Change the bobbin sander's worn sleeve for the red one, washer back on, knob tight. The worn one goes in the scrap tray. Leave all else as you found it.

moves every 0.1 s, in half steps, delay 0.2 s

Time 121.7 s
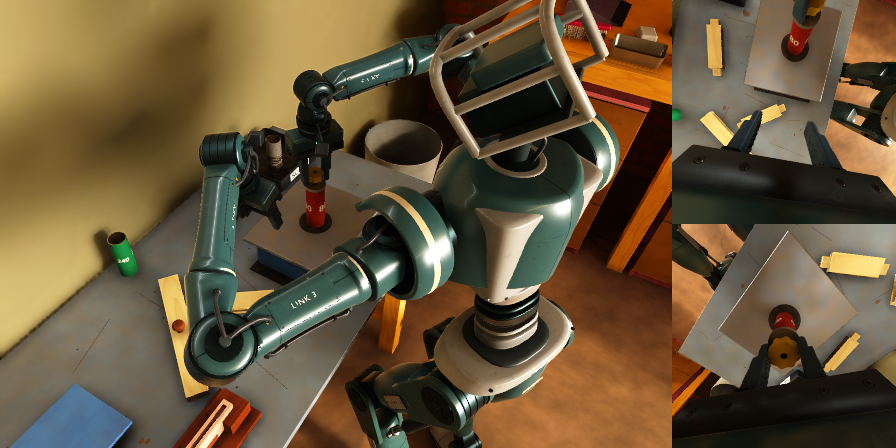C545 R492690473501600500409501459036e560629503 L467681433518594529586499450060e462655347

R499500498499508503500
R499500498498540501500
R499500498498574501500
R499500498498590501500e506476490
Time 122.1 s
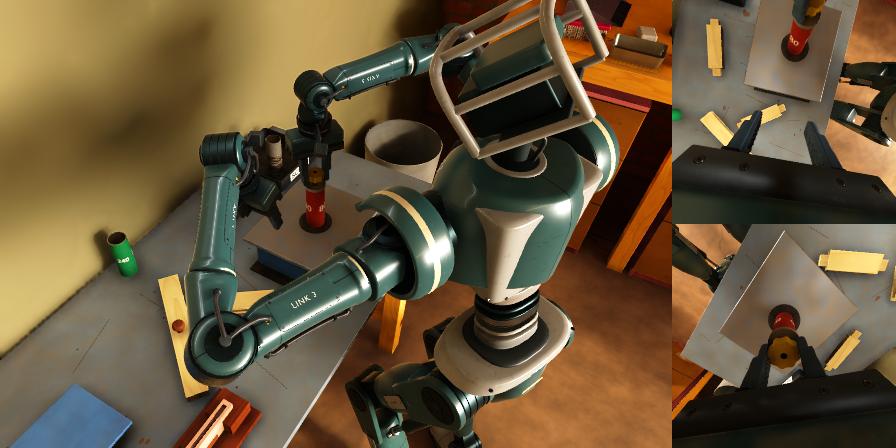C545 R492690473501600500406501465036e560629503 L467681433518594529586499450060e462655347

R499500498498588501500
R499500498500560500500
hold
hold
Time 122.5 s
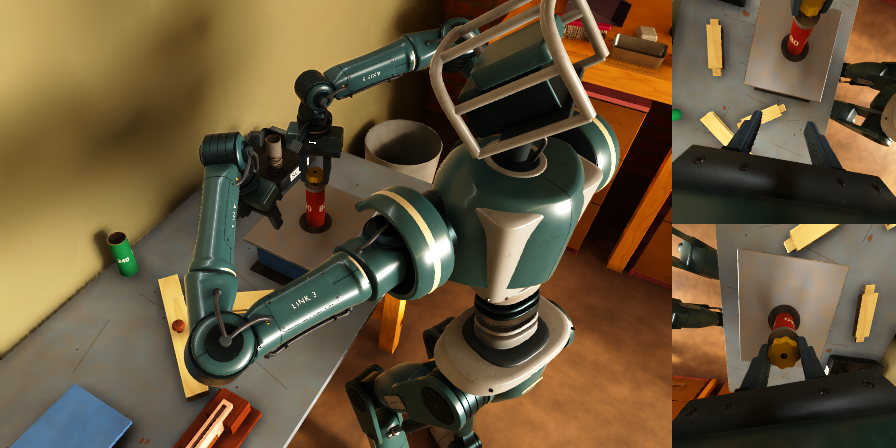C545 R492690473500600499402501517037e560625501 L467681433518594529586499450060e462655347

hold
R499500498500530500500
R499500498500546500500
R500500500500538500500
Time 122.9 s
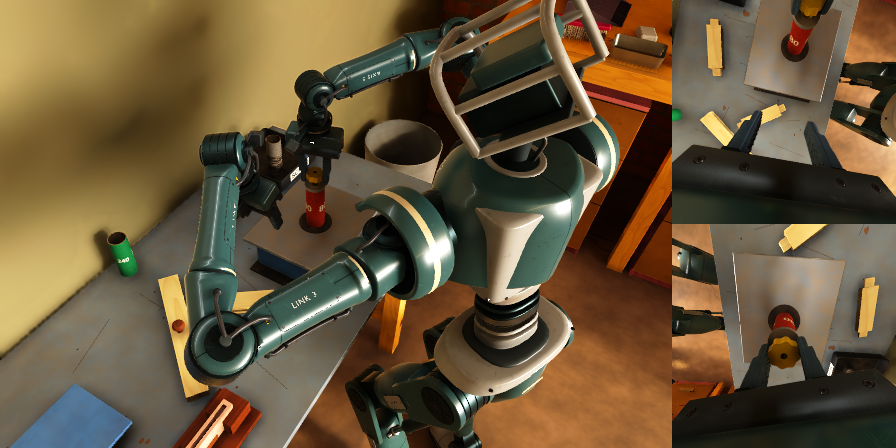C545 R492690473500600499403501526037e560625500 L467681433518594529586499450060e462655347

hold
R502500504
hold
R502500504500508500520
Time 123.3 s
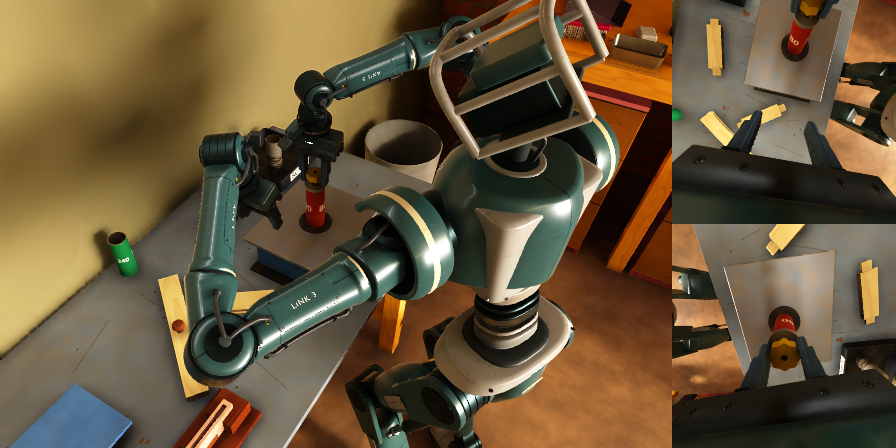C545 R491690472500600499409500542037e561624500 L467681433518594529586499450060e462655347

hold
hold
hold
R500496500
R500480500
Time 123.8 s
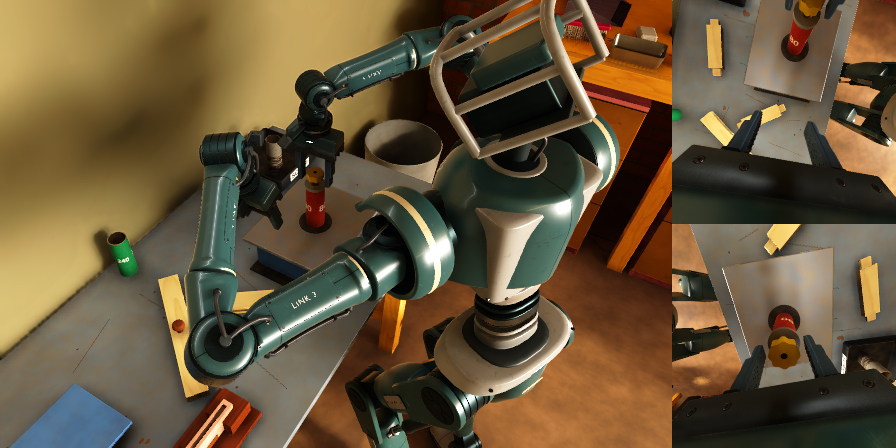C545 R492690473500600499410501544054e561624500 L467681433518594529586499450060e462655347

R501460502
R506440508
R512428521
R528444544
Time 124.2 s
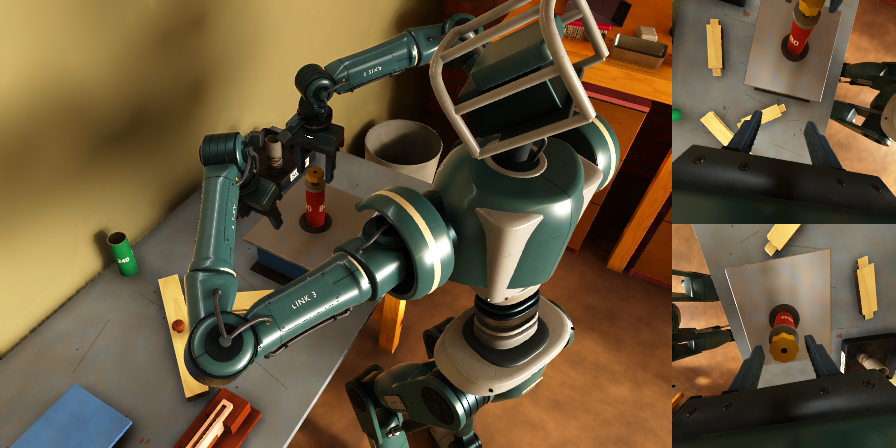C545 R492686473500600499411501545057e562622499 L467681433518594529586499450060e462655347

R540468565
R545482576
R547486575
R538490560
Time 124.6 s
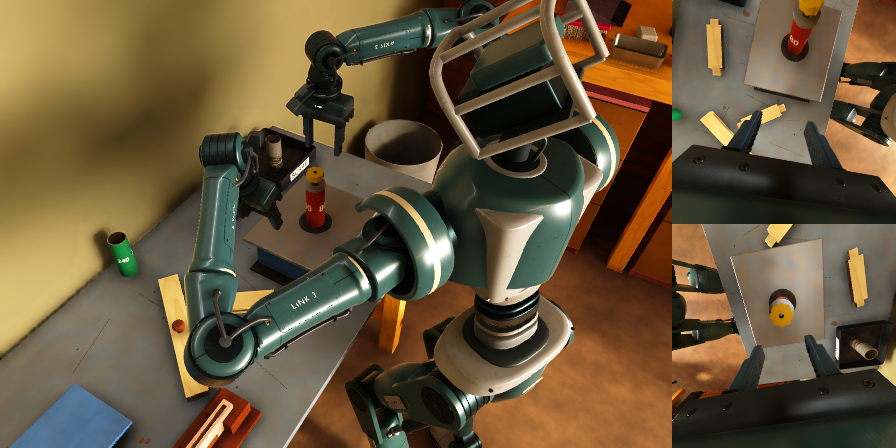C545 R497674482500600499411500545057e569617504 L467681433518594529586499450060e462655347

R526494541
R512498521
hold
R500500500
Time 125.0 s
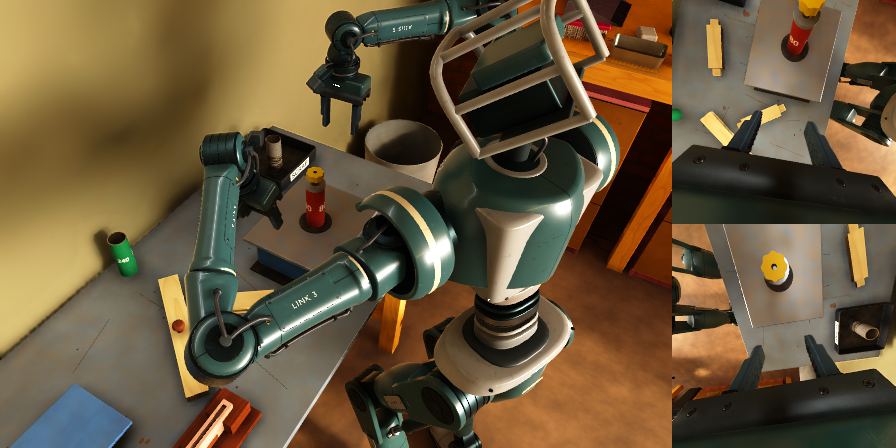C545 R506671495500600499411500545057e579616512 L467681433518594529586499450060e462655347

hold
hold
hold
hold
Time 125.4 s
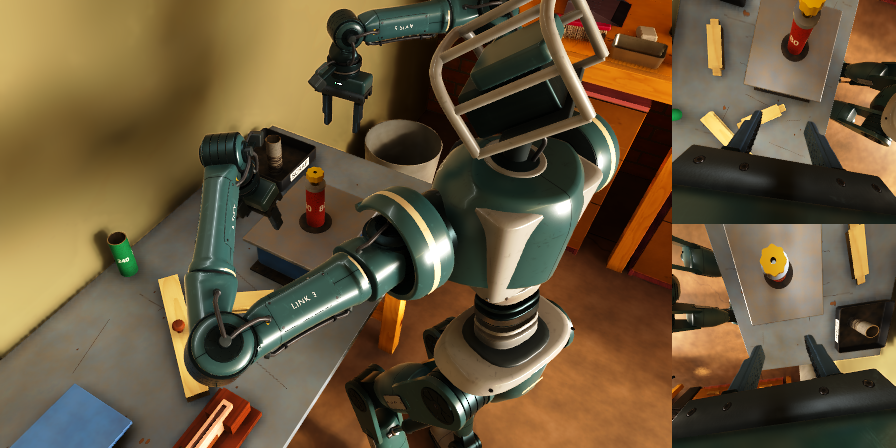C545 R506671496500600499411500545057e579616512 L467681433518594529586499450060e462655347

hold
hold
hold
hold
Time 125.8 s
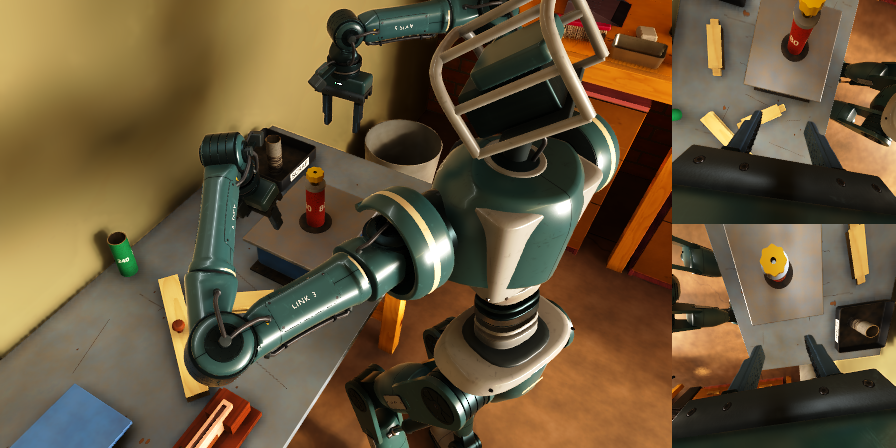C545 R506671496500600499411500545057e579616512 L467681433518594529586499450060e462655347

done
